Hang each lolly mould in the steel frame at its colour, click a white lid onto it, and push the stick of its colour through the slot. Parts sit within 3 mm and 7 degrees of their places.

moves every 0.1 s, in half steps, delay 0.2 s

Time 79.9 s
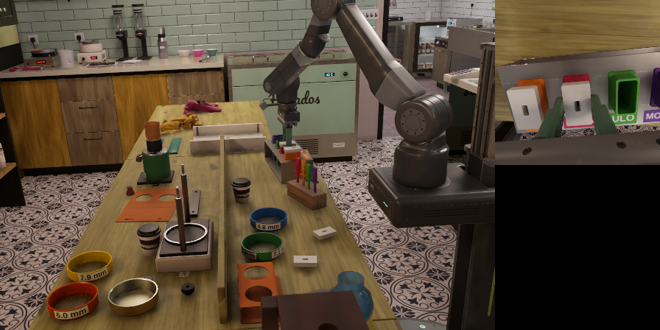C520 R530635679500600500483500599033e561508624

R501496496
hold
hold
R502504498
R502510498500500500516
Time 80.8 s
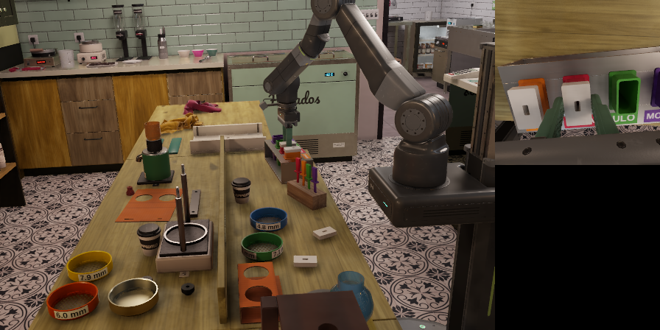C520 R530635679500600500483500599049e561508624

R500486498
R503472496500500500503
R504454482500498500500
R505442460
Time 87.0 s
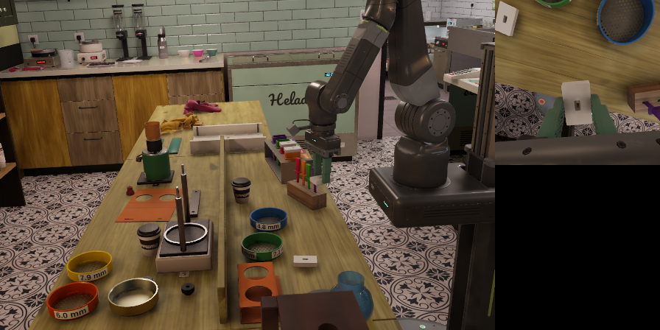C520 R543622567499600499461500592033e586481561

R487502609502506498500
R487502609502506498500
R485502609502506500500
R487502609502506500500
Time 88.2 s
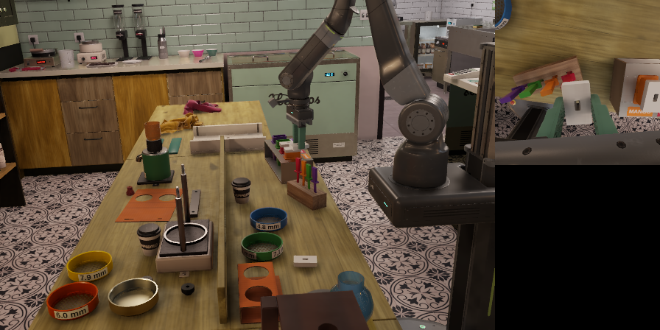C520 R534622638500600499474500597033e573488594

R488500607502504500500
R488500605502504500500
R488498603502506500500
R488498605502506500500
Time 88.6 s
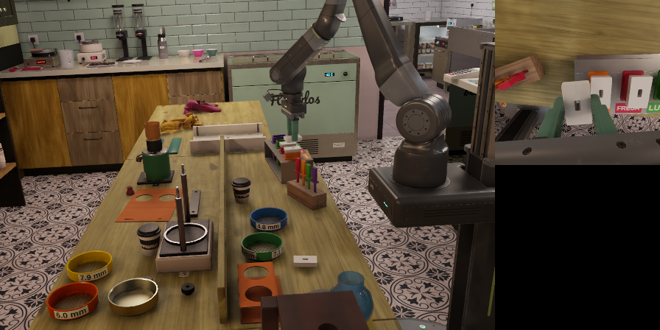C520 R532622659500600499477501597033e569495608

R488500605502506500500
R488504603502506500500
R489508595
R491514582500502500500
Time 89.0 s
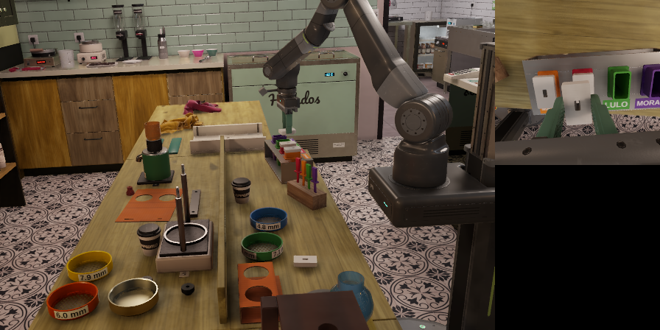C520 R529622685500600500482500598033e565504621

R495516554
R498516528
R501510508
hold
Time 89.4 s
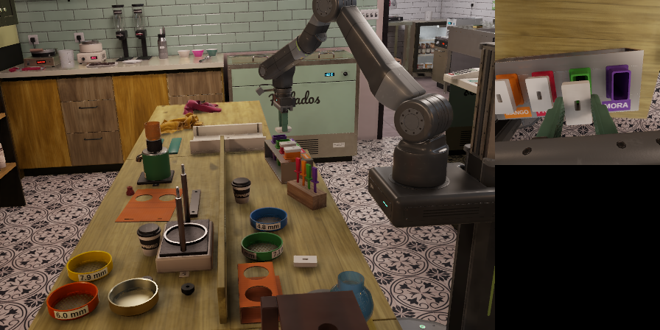C520 R527626695500600499482501598033e563512630

hold
hold
R500508500
R500518500
R502526498502502500500
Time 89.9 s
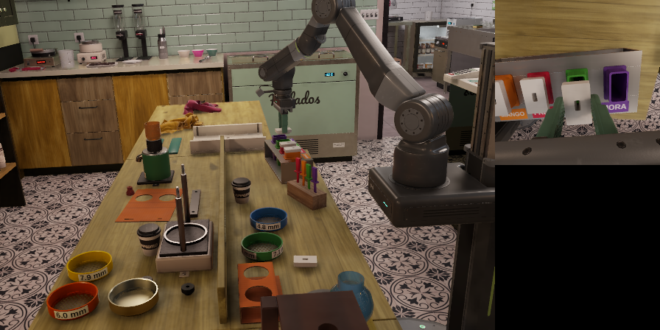C520 R527627696500600500482500598033e562512630

R503528496
R500526498
R500522500
R502518498
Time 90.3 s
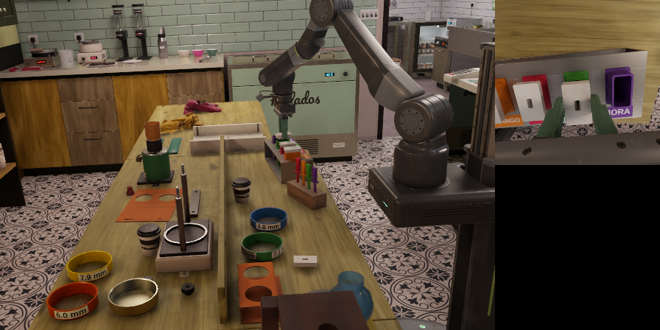C520 R527633695500600500483500599033e560515632

R502516498
R502520498
R502526498
hold
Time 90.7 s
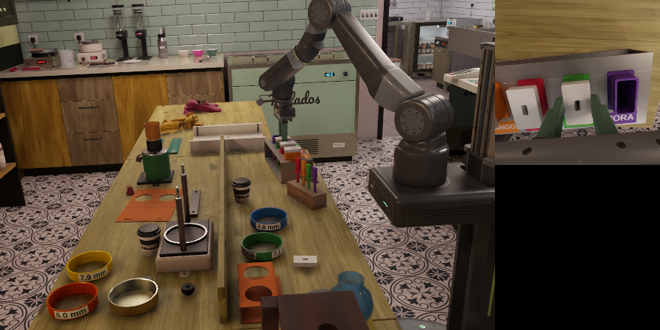C520 R527635696500600500483500599033e560517633

hold
R502516498
R502506498
R502496498
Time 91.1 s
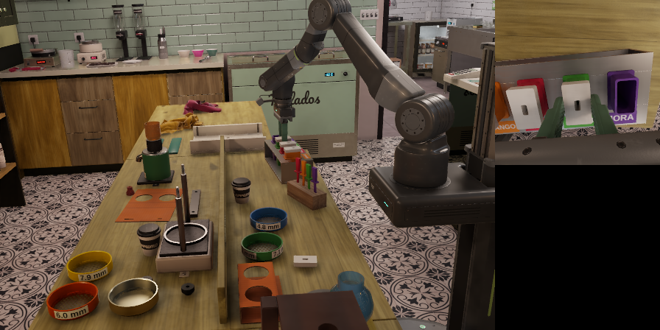C520 R527635696500600500483500599033e560517633

R502488498
R502486498
hold
hold
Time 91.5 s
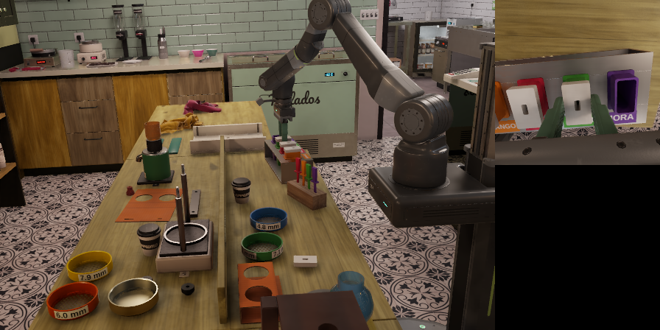C520 R527634696500600500483500599033e560516632

hold
R500504498
R500510498500500500516
hold
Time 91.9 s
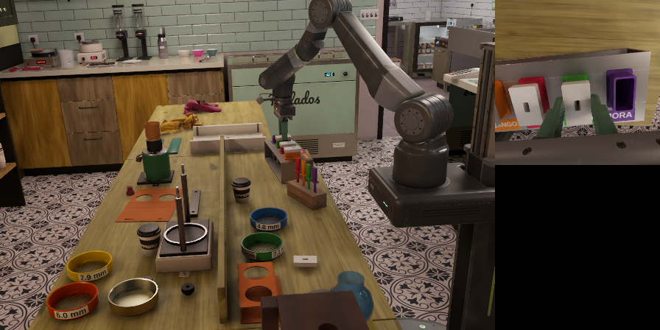C520 R527635696500600500483500599033e560516632

R502500498
hold
hold
hold
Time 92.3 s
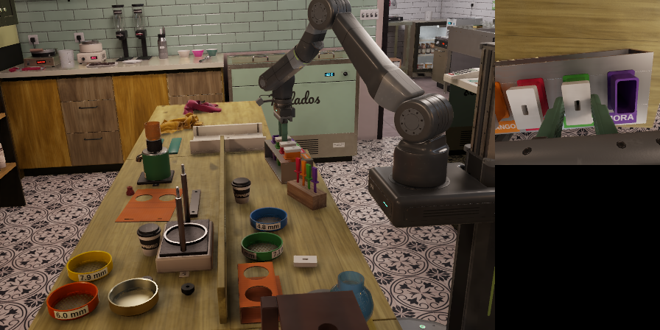C520 R527635696500600500483500599049e560516633

R502496498
R502486498
R501474496500500500503
R498468482
R497468461
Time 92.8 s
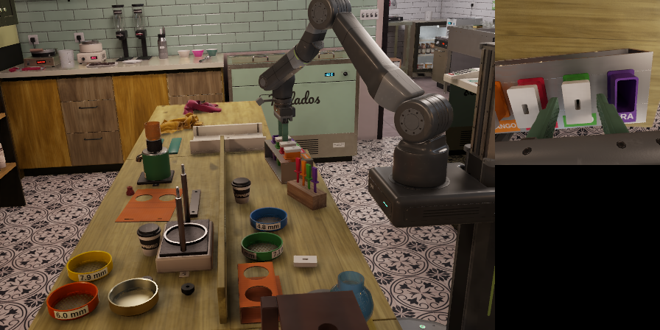C520 R527633696500600500483500599052e561515632

R493474432500502500500
R488482408
R486492395500504500500
R486498391500506500500
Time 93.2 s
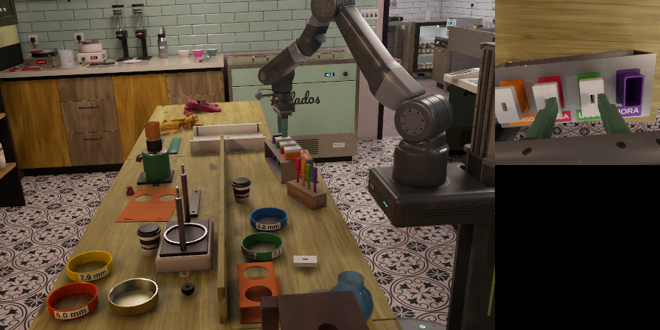C520 R525627682500600500484500599052e562507622

R488502391
R488502391500504502500
R486502391500504502500
R486502391498504500500
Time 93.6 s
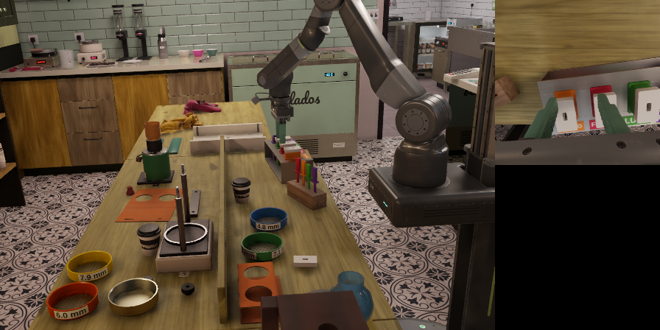C520 R522628659500600501487499599052e561500609

R486502391498506500500
R486500391
R490502390500504500500
R490502390500506500500
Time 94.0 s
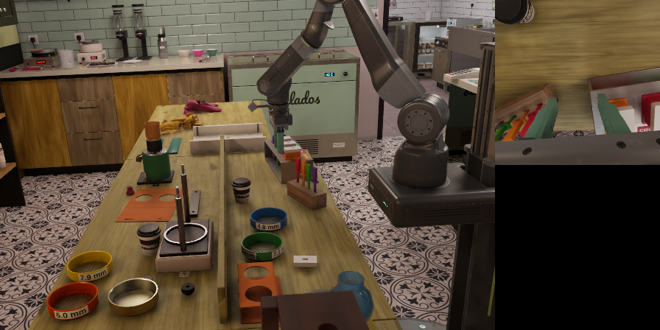C520 R519628635500600500491500600052e560496596

R492502392
R496502393498504500500
R500502391498504500500
R502502391498504500500
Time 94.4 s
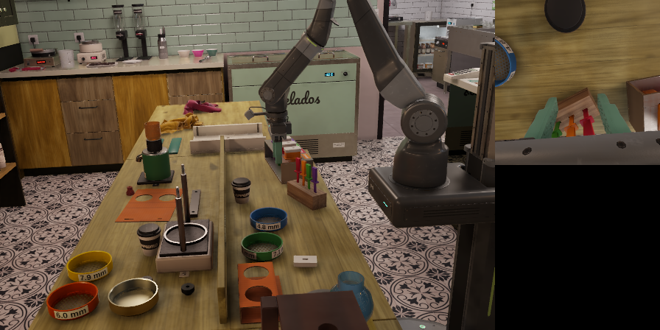C520 R517629611500600501495499600052e560493583

R504502392498506502500
R507502390500506502500
R511502390500504500500
R514502393498504500500
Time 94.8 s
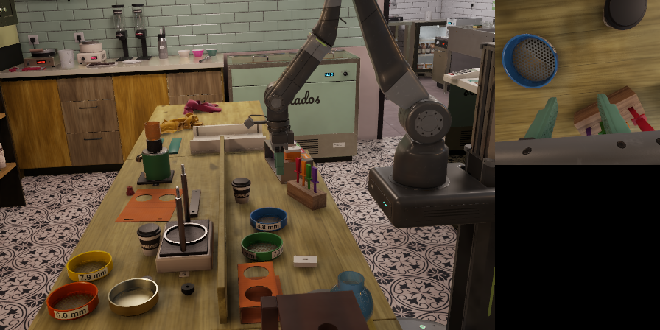C520 R517630590500600500498500600052e561491570

R514502393498504500500
R514502393498504500500
R516502393498504500500
R516502393498504500500
